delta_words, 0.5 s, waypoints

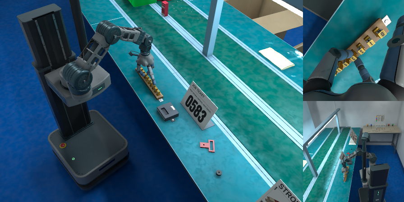R -34 1133 1330, 0 100 0, 89 0 45, 11, tips 0 -15 158, 124 0 138, 0 15 158, -124 0 138. Base. Camera 1935, 0 72 69, 100 0 0

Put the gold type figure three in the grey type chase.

R up 40 close 11t500510494i490500509m500484491r510500509 B500500499
